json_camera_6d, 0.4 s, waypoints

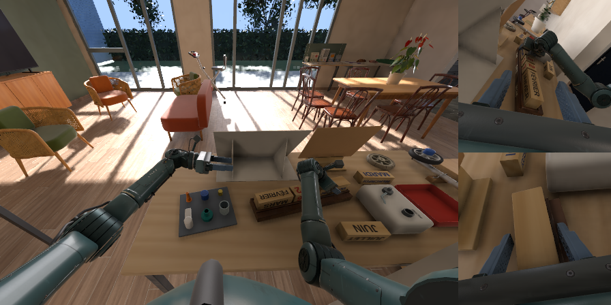R 445 142 673, 74 41 53, 23 58 -78, 68. L 1 45 592, 99 10 7, 4 30 -95, 68. Base. Camera 585, 0 -79 -61
{"right": {"position": [0.445, 0.142, 0.673], "rotation": [0.629, -0.700, -0.338, 0.232, 0.584, -0.778], "gripper": 0.068}, "left": {"position": [0.001, 0.045, 0.592], "rotation": [0.120, -0.949, -0.292, 0.039, 0.298, -0.954], "gripper": 0.068}, "base": [0.000, 0.000, 0.000]}

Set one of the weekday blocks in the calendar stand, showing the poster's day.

{"right": {"position": [0.429, 0.083, 0.629], "rotation": [0.625, -0.702, -0.342, 0.230, 0.584, -0.779], "gripper": 0.068}, "left": {"position": [0.001, 0.044, 0.592], "rotation": [0.120, -0.949, -0.292, 0.039, 0.298, -0.954], "gripper": 0.068}, "base": [0.000, 0.000, 0.000]}
